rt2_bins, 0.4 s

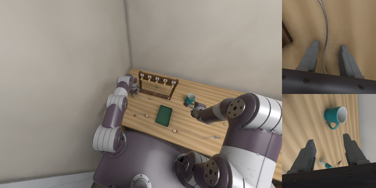R 455 -247 1017, 69 -10 -72, 71 -10 70, 57. L 581 283 792, 1 -1 -100, -89 46 -1, 42. Camera 14 23 1630, 57 19 -80, 31 -95 0

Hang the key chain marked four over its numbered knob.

0 128 128 128 128 128 128 102 128 128 128 128 128 128 251
